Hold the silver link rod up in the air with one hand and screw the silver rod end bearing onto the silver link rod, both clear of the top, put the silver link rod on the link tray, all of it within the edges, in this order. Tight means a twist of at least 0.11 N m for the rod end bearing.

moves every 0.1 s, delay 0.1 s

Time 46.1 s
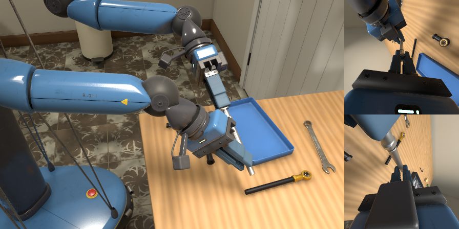C544 R541633350576563483561422483011e418578355 L530619376533544417522582552012e434587446

L500499500520525451500
L500499500519525451500
L499499499519526452500
L500499499520525452500
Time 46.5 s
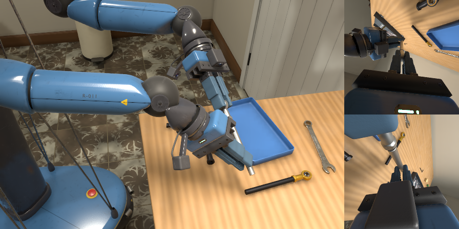C544 R540633350576563483561422483011e418578355 L530619377533544417586523546012e434587446

L500499499520525452500
L500500500519526452500
L500500500519526451500
L500500500519525451500
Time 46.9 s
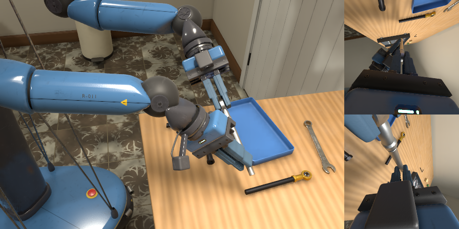C544 R540633350576563483561422483011e418578355 L530619376533544417585447505012e434587446

L499499500520525452500
L499499500520525452500
L500500499518524455520
L500500500511515472500
